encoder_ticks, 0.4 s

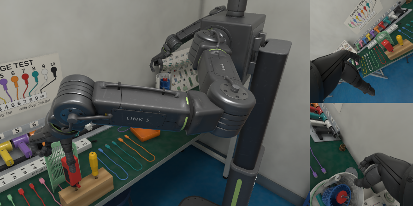R joints 94 61 -121 112 45 -44 68, 515 -252 1062, -3 0 -100, 99 12 -3, 28, tips 13 19 104, 20 59 105, 5 60 105, -8 34 55, -19 34 49. L joints 104 125 -91 87 102 -70 -44, 226 681 1206, -2 10 -100, -100 4 2, 81, tips 13 10 103, 20 -89 104, 5 -90 105, -9 -33 56, -18 -33 50. Torso joints 915. Base. Camera -168 928 1582, 44 -76 -48, -86 -52 2
3123,2737,670,3317,2562,1552,2817,28,13,19,104,20,59,105,5,60,105,-8,34,55,-19,34,49,3230,3468,1015,3039,3205,1252,1542,81,13,10,103,20,-89,104,5,-90,105,-9,-33,56,-18,-33,50,915,0,0,2048

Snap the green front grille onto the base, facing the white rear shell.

3118,2735,669,3313,2557,1555,2820,28,13,19,105,20,59,105,5,60,105,-8,34,55,-18,34,49,3083,3329,1152,3032,3100,1265,1694,81,13,10,104,19,-89,105,6,-89,106,-9,-33,56,-17,-33,50,918,0,0,2048
